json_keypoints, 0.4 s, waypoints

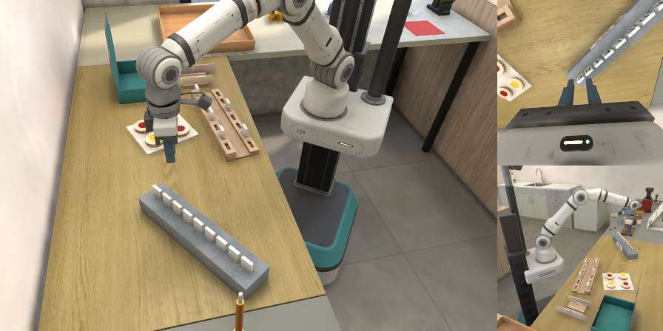R 652 -240 1000, 0 1 -100, 86 51 0, 23. Base. Camera 1229 176 1612, -69 -26 -68, -39 92 4
{"arm": {"points": [651.8, -241.4, 1120.0, 633.4, -251.2, 1000.0, 670.1, -229.6, 1000.1]}, "base": [0.0, 0.0, 0.000]}

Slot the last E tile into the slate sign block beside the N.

{"arm": {"points": [643.9, -226.8, 1137.1, 626.9, -239.2, 1017.0, 660.5, -213.0, 1017.1]}}
